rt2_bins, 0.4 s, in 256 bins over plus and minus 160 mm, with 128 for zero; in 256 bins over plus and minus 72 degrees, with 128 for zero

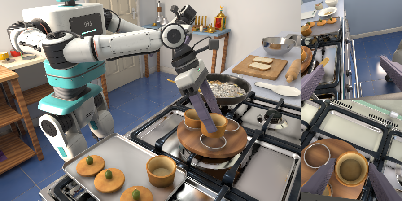R 746 -238 147, 50 0 -87, 0 -100 1, 75. L 461 92 216, -17 -80 -57, -97 24 -5, 128. Base. Camera 811 -785 493, -38 80 -47, 91 42 -3

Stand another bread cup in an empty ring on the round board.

0 130 129 114 128 128 128 108 128 128 128 128 128 128 0 128 128 128
